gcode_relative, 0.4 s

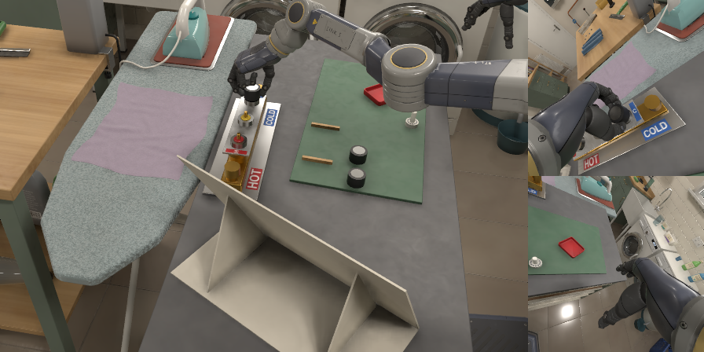R 468 -159 200, 0 0 -100, 100 0 0, 96, tips 15 -12 123, 21 106 124, 4 106 125, -13 107 122, -28 104 102. L 747 346 109, 0 0 -100, -78 -62 0, 31, tips 15 -24 124, 24 -70 125, 6 -70 125, -10 -40 62, -21 -39 56. Base. Camera -121 1122 893, 54 -51 -67, -67 -74 3

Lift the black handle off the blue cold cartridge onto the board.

T1 G91 G1 X-0.4 Y0.0 Z0.2
T2 G91 G1 X-8.3 Y-7.2 Z34.5 A0.0 B0.0 C0.0 S15.6
T2 M100 (thumb) -0.3 6.7 3.4
T2 M100 (index) 0.9 -2.9 1.0
T2 M100 (middle) 0.5 -3.8 1.5
T2 M100 (ring) 0.1 -0.4 -2.7
T2 M100 (little) -0.6 -0.6 -2.6
